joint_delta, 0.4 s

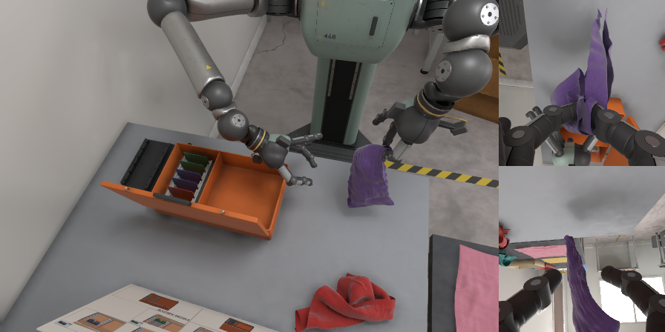R joints 113 44 -125 104 -13 33 -9, 559 -27 145, 1 82 -57, -100 1 0, 36, tips 0 -28 145, 23 103 129, 0 26 146, -23 103 129. L joints 142 28 -126 93 -62 51 -19, 552 131 279, 1 -27 -96, 100 6 -1, 0, tips 0 10 143, 23 -87 141, 0 -6 144, -23 -77 145. Torso joints 588. Base. Camera 1040 26 896, -51 -23 -83, -29 95 -9

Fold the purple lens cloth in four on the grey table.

R500500500500500500500501t500500500i500500500m500500500r500500500 Lt500482491i500498498m500524486r500500500 B500500500
